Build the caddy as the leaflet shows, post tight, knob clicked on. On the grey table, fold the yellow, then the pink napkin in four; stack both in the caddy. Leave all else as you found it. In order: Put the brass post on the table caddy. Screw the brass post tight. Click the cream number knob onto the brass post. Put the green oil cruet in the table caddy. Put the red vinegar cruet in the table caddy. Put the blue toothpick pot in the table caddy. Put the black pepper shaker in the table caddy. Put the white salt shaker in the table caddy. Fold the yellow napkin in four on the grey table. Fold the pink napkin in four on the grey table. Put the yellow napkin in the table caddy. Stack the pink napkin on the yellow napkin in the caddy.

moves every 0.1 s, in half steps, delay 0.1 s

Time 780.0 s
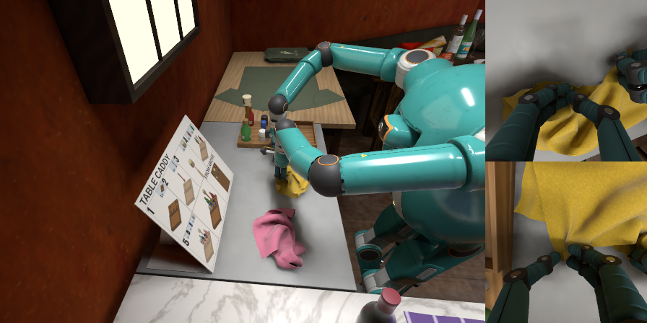C538 R524675480499600499516499401007t500484645i512510646m488507647e574588529 L527674451502598521536480591000t500507645i512498646m488497645e541604367

Rt500504500i500496500m500495500
Rt500504500i500496500
Rt500504500i500496500
Rt500504500i500496500
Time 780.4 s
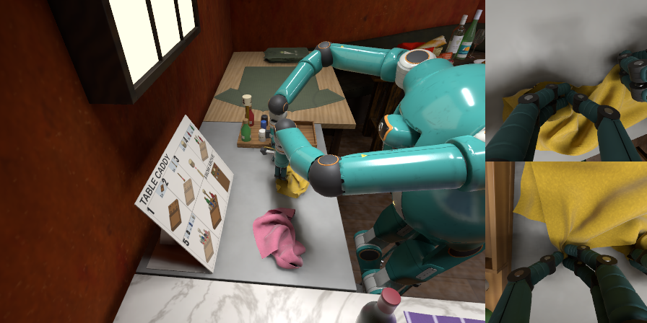C538 R524675480500600499517499401000t500488645i512505646m488501647e574588529 L527674451502598521536480591000t500507645i512498646m488497645e541604367

Rt500504500i500496500
Rt500505500
R502508501i500499500
Rt500502499i500498499m500498499
R500508500t500507496i500493497m500494497
Rt500513494i500489495m500490495
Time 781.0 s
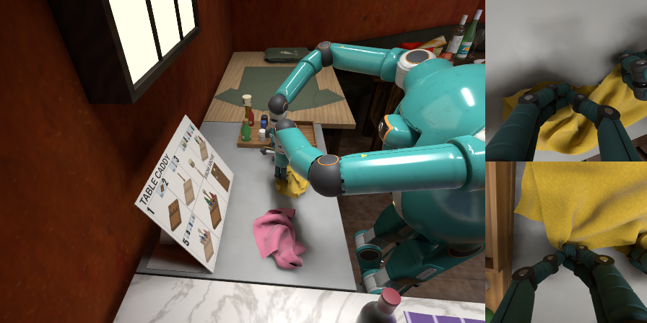C538 R524674480500600499516499401000t500491646i512504647m488501647e574588529 L527674451502598521536480591000t500507645i512498646m488497645e541604367

Rt500516492i500486494m500488494
hold
hold
Ri500487494
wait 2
R500486503497500500500 L498490493
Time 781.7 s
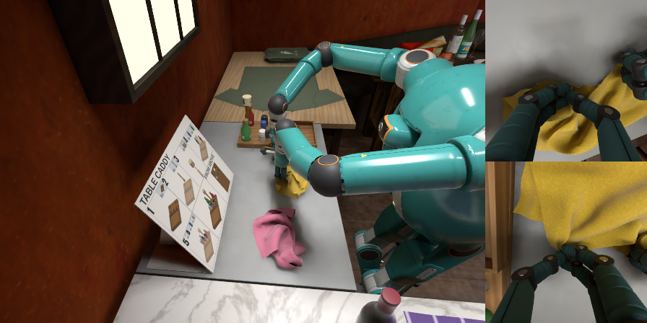C538 R524675480500600499516499401000t500491645i512503647m488497645e574588529 L527674451502598521536480591000t500507645i512498646m488497645e541604367

R499464504494502498500 L496466489497498500500
R495432506490504499500 L492432485496496502500
R495412509489506498500 L492410482493496502500
R492400509489506498500e521452516 L491400479493496502500
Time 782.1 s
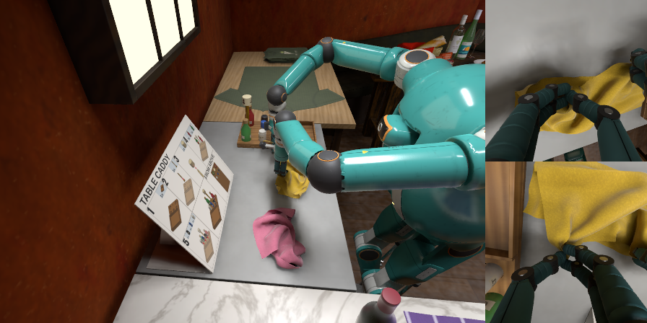C538 R523664481500600493514493401000t500491645i512503647m488497645e577584531 L526664448501598518534482592000t500507645i512498646m488497646e540600365

R491398508491506498500e518452510 L490398478492494501500
R492398506496508499500e513454503 L486396477492494501500
R493398505500508497500 L483396477491492498500
R490398502504510498500 L481398476491492498500
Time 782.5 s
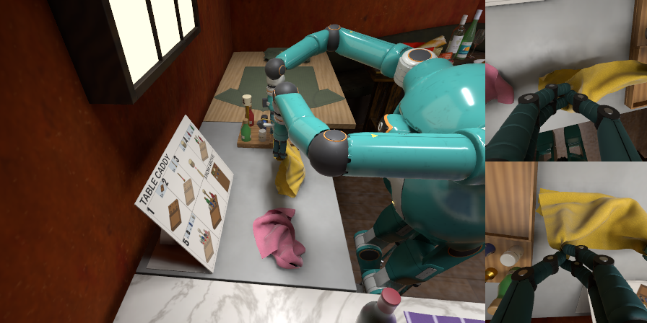C538 R522641483500599488509488401000t500491645i512503647m488497645e581574534 L523641443499599513530488595000t500507645i512498646m488497646e538586363

R490400499508512499500 L478398476490492496500
R490398499508512499500 L477398475490490496500
R490400496510512498500e490454475 L475400473490488499500
R487406494510514498500e487454470 L468406472490486499500
